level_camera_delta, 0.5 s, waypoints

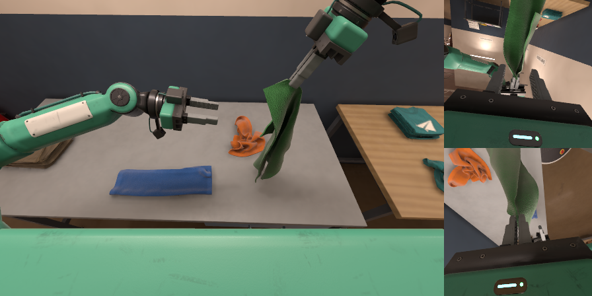R 163 213 335, -37 93 -1, -16 -8 -98, 4. L -22 297 323, 98 17 -1, 1 1 100, 45. Base. Head 0 54. Camera 1538, 0 81 58, 100 0 0

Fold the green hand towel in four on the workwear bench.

R501500500500500500496 L546441503500500500500 B500500500
